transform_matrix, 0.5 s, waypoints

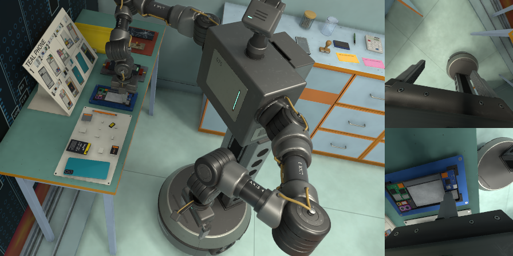R 361 -382 834, 0 0 -100, -82 57 0, 0. L 408 335 1039, 0 0 -100, 0 -100 0, 110. Base. Camera 738 650 2011, -39 -50 -77, -88 46 15
right matrix: -0.569 -0.822 0.003 0.361 -0.822 0.569 0.000 -0.382 -0.001 -0.003 -1.000 0.834; gripper: 0.000
left matrix: 1.000 0.001 -0.001 0.408 0.001 -1.000 -0.001 0.335 -0.001 0.001 -1.000 1.039; gripper: 0.110
base: 0.000 0.000 0.000

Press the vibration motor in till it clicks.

right matrix: -0.569 -0.822 0.001 0.361 -0.822 0.569 -0.001 -0.382 0.001 -0.001 -1.000 0.816
